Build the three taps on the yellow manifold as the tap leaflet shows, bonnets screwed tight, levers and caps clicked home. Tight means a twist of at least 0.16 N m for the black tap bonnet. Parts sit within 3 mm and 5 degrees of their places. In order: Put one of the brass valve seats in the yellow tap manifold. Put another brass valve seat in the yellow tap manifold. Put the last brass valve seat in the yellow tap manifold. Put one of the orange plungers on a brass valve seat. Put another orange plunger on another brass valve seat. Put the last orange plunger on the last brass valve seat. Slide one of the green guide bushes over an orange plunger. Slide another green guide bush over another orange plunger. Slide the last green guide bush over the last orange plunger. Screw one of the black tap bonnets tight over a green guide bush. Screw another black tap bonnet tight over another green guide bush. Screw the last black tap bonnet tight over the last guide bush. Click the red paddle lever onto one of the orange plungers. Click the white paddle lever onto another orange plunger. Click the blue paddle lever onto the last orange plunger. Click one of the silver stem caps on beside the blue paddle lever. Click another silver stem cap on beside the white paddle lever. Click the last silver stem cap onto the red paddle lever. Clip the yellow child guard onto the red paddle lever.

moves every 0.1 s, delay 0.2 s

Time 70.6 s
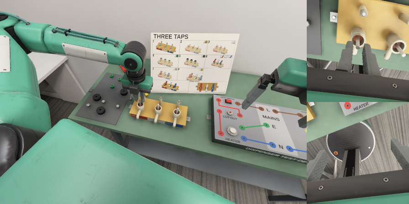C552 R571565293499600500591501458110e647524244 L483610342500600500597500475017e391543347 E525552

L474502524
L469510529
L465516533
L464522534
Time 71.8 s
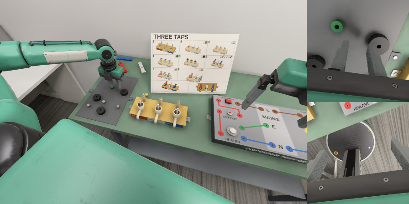C552 R571565293499600500591501458110e648524243 L444628380500600500597500475031e369552329 E525552

L494497506
L498497501500500500500
hold
L500499499
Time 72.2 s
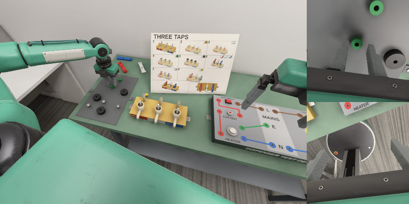C552 R571565293499600500591501458110e647524243 L439628385500600500597500475031e368553328 E525552

hold
L501501499
L501504498
L500507498
L500509498
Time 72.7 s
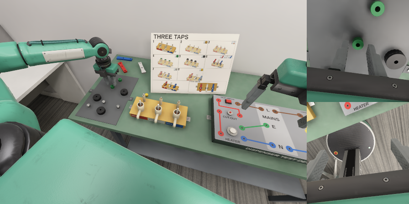C552 R571565293499600500591501458110e647524244 L439629385500600500597500475031e368553328 E525552

L500508498
L500505499
L501502499
hold
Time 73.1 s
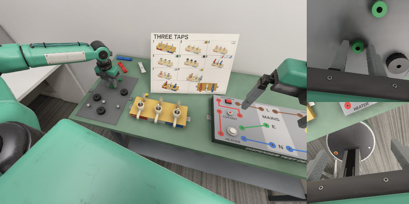C552 R571565293499600500591501458110e647524243 L439633385500600500597500475031e369554329 E525552

hold
L500499499500500500480
hold
hold
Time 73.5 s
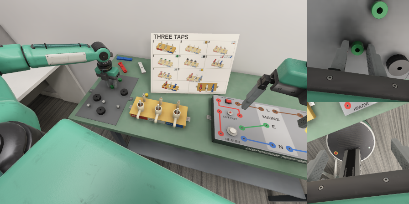C552 R571565293499600500591501458110e647524244 L439634385500600500597500474031e369554329 E525552

hold
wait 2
L504494496
L510488493
L518483487
